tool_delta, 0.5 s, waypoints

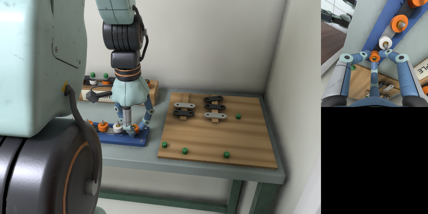R -76 441 548, 1 100 -1, 14 1 99, 21, tips 0 -18 146, 17 10 146, -16 9 147. Base. Camera 1326, -1 57 82, 100 1 0

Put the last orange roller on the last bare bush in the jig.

R500500500500498500511t500494500i504502500m495504500 B500500500
